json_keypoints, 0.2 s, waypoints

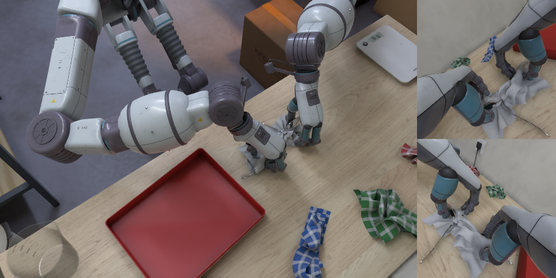R 775 -68 878, -5 8 -100, 93 38 -2, 37, tips 21 29 153, 30 87 155, 6 86 154. L 768 61 878, -3 -9 -100, -98 21 1, 41, tips 21 -27 154, 30 -88 155, 6 -89 154. Base. Camera 1069 -467 1790, -41 29 -87, 58 82 0
{"right": {"points": [781.1, -77.4, 997.4, 748.4, -78.9, 878.5, 800.8, -57.6, 877.3], "thumb": [21.1, 29.5, 152.8], "index": [29.6, 86.5, 154.5], "middle": [5.8, 86.3, 154.2]}, "left": {"points": [771.8, 71.2, 997.3, 738.0, 67.2, 878.2, 797.6, 54.2, 877.4], "thumb": [21.2, -27.0, 153.5], "index": [30.0, -88.2, 154.6], "middle": [5.7, -88.6, 154.4]}, "base": [0.0, 0.0, 0.000]}

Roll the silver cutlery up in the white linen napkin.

{"right": {"points": [780.0, -77.1, 1003.4, 748.7, -78.9, 884.2, 800.5, -57.8, 883.4], "thumb": [21.2, 29.4, 153.0], "index": [29.7, 87.1, 154.4], "middle": [5.8, 86.4, 154.1]}, "left": {"points": [771.4, 70.6, 1003.9, 738.1, 68.4, 884.6, 797.6, 55.3, 883.8], "thumb": [21.2, -26.7, 153.6], "index": [29.4, -87.9, 154.7], "middle": [5.7, -87.8, 154.3]}, "base": [0.9, 0.0, 0.000]}
